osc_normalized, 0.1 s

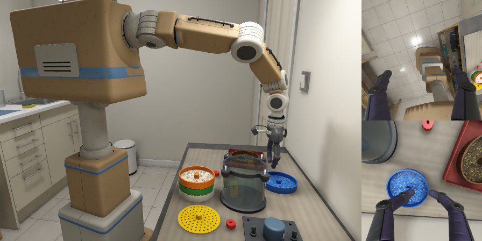R 233 -659 87, 1 1 -100, 95 31 1, 30, tips 0 -23 146, 0 23 147. L 326 117 444, 0 0 -100, 0 -100 0, 126, tips 0 75 146, 0 -74 147. Base. Camera -637 -674 467, 88 40 -25, 41 -91 -2

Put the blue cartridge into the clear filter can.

[-0.042, -0.034, -0.032, -0.005, -0.003, -0.044, 0.53, 0.000, 0.000, 0.000, 0.000, 0.000, 0.000, 0.000, 0.000, 0.000, 0.000, 0.000, 0.000, -1.00, 0.000, 0.000, 0.000, 0.000, 0.000, 0.000, 0.000, 0.000, 0.000]
